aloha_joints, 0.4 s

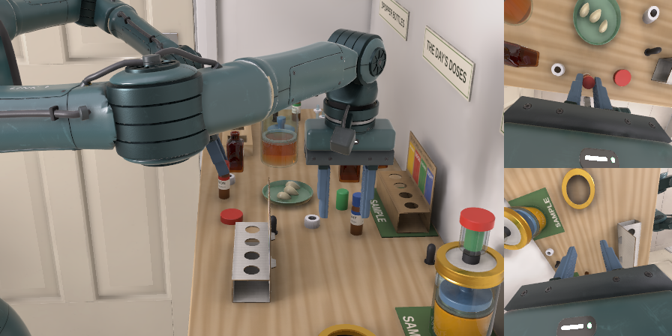R joints 98 30 -99 67 -81 88 -40, 578 -201 170, 0 1 -100, -97 23 0, 44. L joints 89 51 -105 112 67 -63 55, 483 191 68, 33 -9 -94, -23 -97 1, 20. Torso joints 455. Base. Camera 283 -936 589, 20 89 -42, 97 -22 0
[1.546, 0.886, -1.829, 1.954, 1.161, -1.095, 0.957, 0.18, 1.707, 0.520, -1.727, 1.172, -1.421, 1.532, -0.696, 0.40, 0.455, 0.000, 0.000, 0.000]

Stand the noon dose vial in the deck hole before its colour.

[1.599, 0.903, -1.792, 1.985, 1.222, -1.154, 0.939, 0.14, 1.709, 0.523, -1.727, 1.176, -1.420, 1.533, -0.695, 0.40, 0.455, 0.000, 0.000, 0.000]
